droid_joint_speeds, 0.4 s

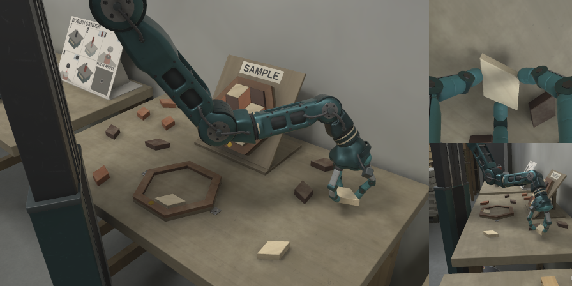R joints 8 26 74 -19 -64 -150, 578 -105 58, 0 0 -100, -81 58 0, 47, tips 0 -32 152, 28 16 152, -27 15 152. Torso joints 787. Base. Camera 39 -878 747, 21 83 -51, 96 -27 -4

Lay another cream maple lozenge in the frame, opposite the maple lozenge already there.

[-0.21, -0.53, 0.94, 0.10, -0.35, -0.21, 0.78, 0.000, 0.000, 0.000, 0.000, 0.000, 0.000, 0.000, 0.000, 0.000, 0.000, 0.000, 0.000, 0.000]
